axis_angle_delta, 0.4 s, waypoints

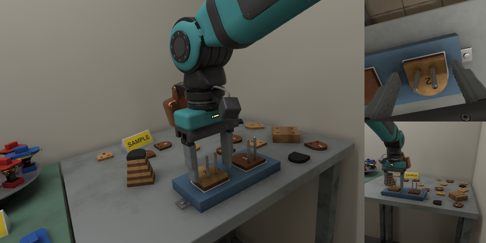R 470 257 56, 0 0 -100, -44 90 0, 71. Camera 93 328 263, 96 -7 -28, -10 -99 -11

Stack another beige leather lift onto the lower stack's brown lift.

position: 5.7 -3.6 8.0; rotation: -0.14 0.28 0.95 7.2
